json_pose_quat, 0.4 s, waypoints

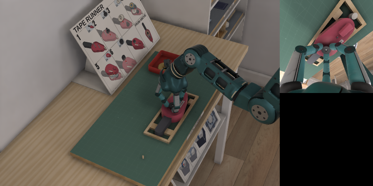R 497 30 72, 0 0 -100, -90 -43 0, 22, tips 0 -20 151, 16 9 152, -17 10 152. Camera -172 821 1098, 53 -50 -68, -71 -70 -3
{"arm": {"position": [0.497, 0.030, 0.072], "rotation": [0.002, 0.846, -0.533, -0.001], "gripper": 0.022, "thumb": [0.000, -0.020, 0.151], "index": [0.016, 0.009, 0.152], "middle": [-0.017, 0.010, 0.152]}}

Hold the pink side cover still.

{"arm": {"position": [0.497, 0.031, 0.073], "rotation": [0.000, 0.790, -0.613, 0.001], "gripper": 0.026, "thumb": [0.000, -0.023, 0.152], "index": [0.017, 0.009, 0.152], "middle": [-0.018, 0.010, 0.152]}}
